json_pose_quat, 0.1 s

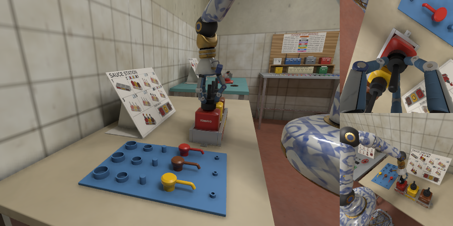R 448 -169 166, -7 -4 -100, 100 4 -7, 38, tips 0 -28 146, 24 14 146, -22 13 146. Base. Camera 346 524 314, 34 -90 -29, -94 -35 -2
{"arm": {"position": [0.448, -0.169, 0.166], "rotation": [0.010, -0.690, -0.722, 0.038], "gripper": 0.038, "thumb": [0.000, -0.028, 0.146], "index": [0.024, 0.014, 0.146], "middle": [-0.022, 0.013, 0.146]}, "base": [0.000, 0.000, 0.000]}

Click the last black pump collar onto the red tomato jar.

{"arm": {"position": [0.447, -0.169, 0.171], "gripper": 0.044, "thumb": [0.000, -0.032, 0.146], "index": [0.028, 0.016, 0.146], "middle": [-0.026, 0.016, 0.146]}}
